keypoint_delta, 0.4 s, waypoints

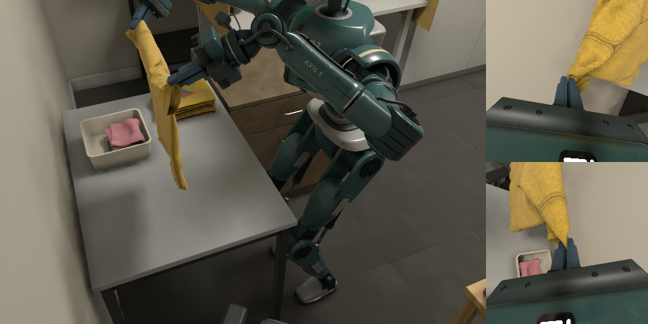R -292 532 1114, -40 50 -77, -56 -80 -23, 3. L -134 469 741, -88 47 -9, 45 87 19, 3. Base. Camera 988, 0 68 73, 100 0 0

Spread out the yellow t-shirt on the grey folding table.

R512454497476493507476483506 L503503485497497505501505507 B500500500
